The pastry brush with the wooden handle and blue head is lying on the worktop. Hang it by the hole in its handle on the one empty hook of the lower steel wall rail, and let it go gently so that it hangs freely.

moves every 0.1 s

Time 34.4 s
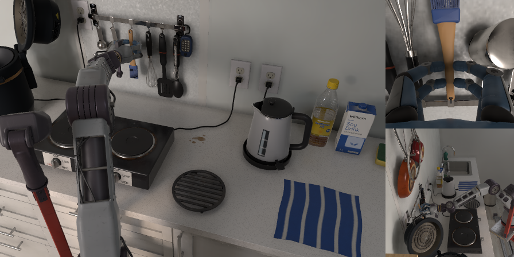C539 R438664585529513595404500529012t518485630i518513630m482514630r482486629e435633433

R502503505507500498500m500494498
R501503505506500498500
R501502503504500499500
Ri500494497
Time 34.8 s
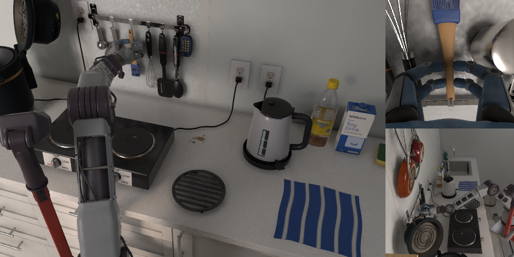C539 R438664586529505596404500529012t518485630i518513630m482514630r482486629e435635436

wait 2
R501501501
R501500501
hold
R500499500r500507497
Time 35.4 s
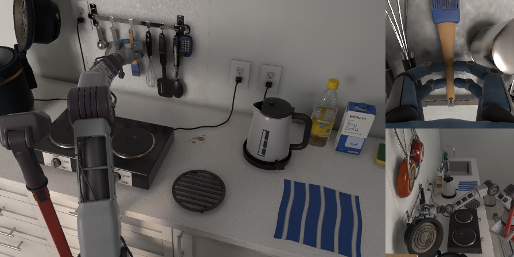C539 R438664586529505596404500529012t518485630i518513630m482514630r482486629e435635436

hold
Rm500493497
Ri500495498m500495498r500505498
Rt500501499i500498499m500498499r500502499
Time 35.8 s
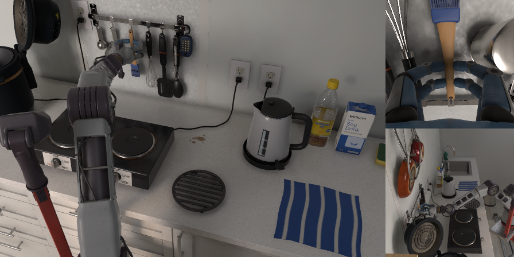C539 R438664586529505596404500529012t518485630i518513630m482514630r482486629e435635436

Rt500499500i500501500m500501500r500499500
hold
Rt500499500i500501500m500501500
Rt500499500i500501500m500501500r500499500
Rt500497500i500503500m500503500r500497500
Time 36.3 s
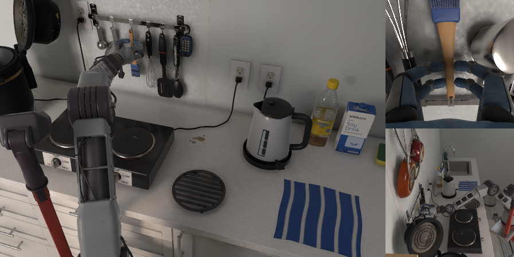C539 R438664586529505596404500529016t518483630i518515631m482516631r482484630e435635436

Rt500496500i500504500m500504500r500495500
Ri500505500r500496500
hold
Rt500499501r500499501
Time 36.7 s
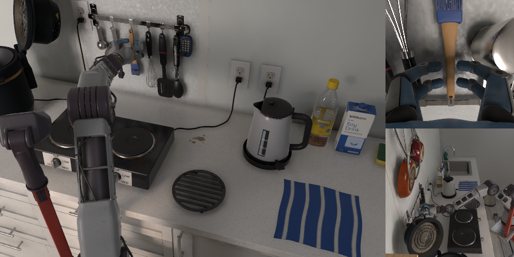C539 R438664586529505596404500529024t518480630i518520631m482520631r482480630e435635436

Rm500501500
R500501499
R499501495
R497500489
R495499482
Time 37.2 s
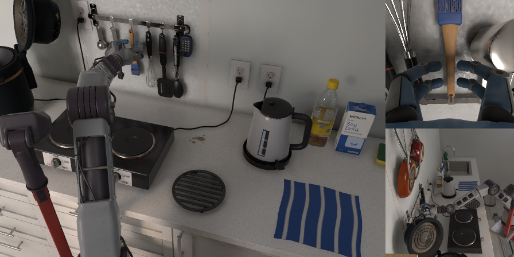C539 R438664584529505596404500529025t518479631i518520631m482521631r482480631e434634434

R493500475
R490500467
R488501462
R489500461
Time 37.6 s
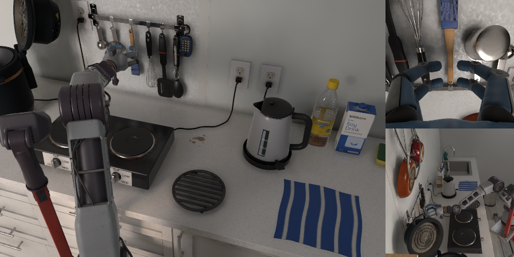C539 R434664572529505596404500529025t518479631i518520631m482521631r482480631e434626425

R490500463
R491500469
R493501477
R496501487
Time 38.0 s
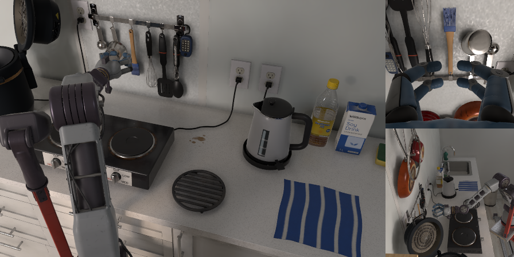C539 R430664559529505596404500529025t518479631i518520631m482521631r482480631e433620415

hold
hold
hold
hold
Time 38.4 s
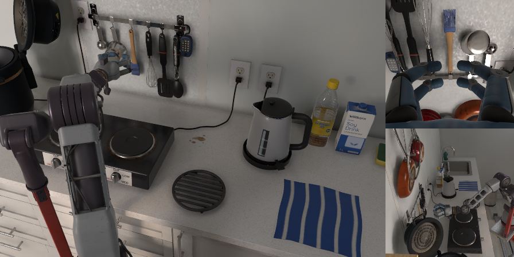C539 R430664557529505596404500529025t518479631i518520631m482521631r482480631e433620414

hold
hold
hold
hold
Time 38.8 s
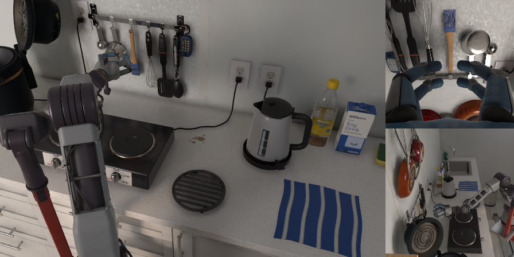C539 R430664557529505596404500529025t518479631i518520631m482521631r482480631e433620414

done
